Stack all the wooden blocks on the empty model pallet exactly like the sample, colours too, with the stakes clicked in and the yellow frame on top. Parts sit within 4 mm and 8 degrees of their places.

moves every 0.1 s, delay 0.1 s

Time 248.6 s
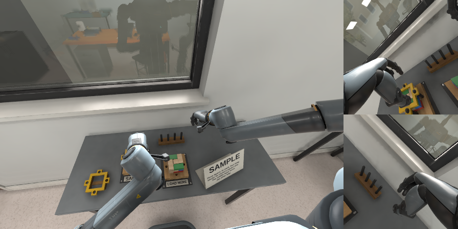C546 R529637359499600505462495592032t517523623i526571624m506572624r487540566e607543295 L463633325486598516525519405041t517493623i527415625m506456575r487460567e420623232

R467522509501495501500i500499500m500499500r500500499 L440489502497503498500
R478523506502496501500t500499500i500501500r500500499 L438490500497503497500e470483479
R489519503t499500500i500501500 L438492498497502497500e473482478
R497513501501499500500t500505499i500497499m500498499r500500499 L439494496497502498500
R500507500t500502500i500498500m500499500r500500501 L440496493497503498500
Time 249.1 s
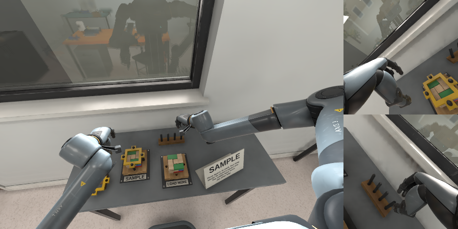C546 R512648364497600507455492589029t517524623i526569624m506569624r487540566e596555306 L429627326492599510521511403041t517493623i527415625m506456575r487460567e404614221

R501503500500499500500t500503500m500499500r500499500 L439498490497503497500
R500500500t500498501i500502501m500501501r500500501 L443500488497502497500
R500500500t500501500i500500501m500500501 L449502487496502498500
Rt500499500 L459505489497502498500
Ri500499500 L468507490497502498500
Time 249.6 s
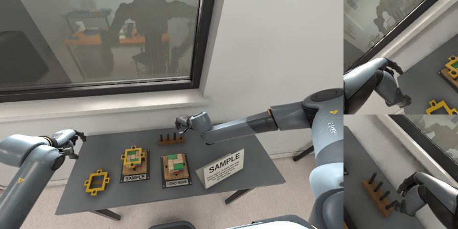C546 R512650364497600507454492589025t517526623i525568625m506568624r487540567e596556306 L398627321497600504515504401041t517493623i527415625m506456575r487460567e396606210

L480508493
L490507496499501500500
L496505498499500500500
L499503499499500500500
L500501500
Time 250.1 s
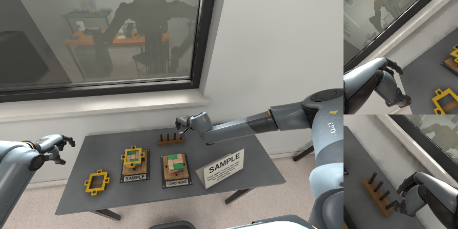C546 R512650364497600507454492589025t517526623i525567625m506568625r487540567e596557306 L388630317500600500513501401041t517493623i527415625m506456575r487460567e395603206

hold
hold
R501502500
R502505501
R502509501e498504501
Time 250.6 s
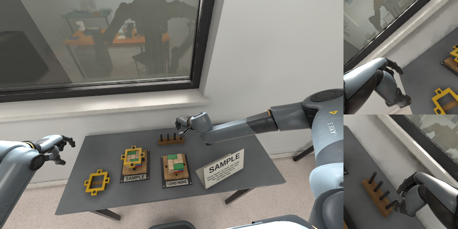C546 R512651364497600507454492589025t517526623i525567625m506568625r487540567e596557306 L388630317500600500513500401041t517493624i527415625m506456575r487460567e395603206

R501512500e499506500
R500512500e497508501
R500510500
R501506500
R500503499500500501500
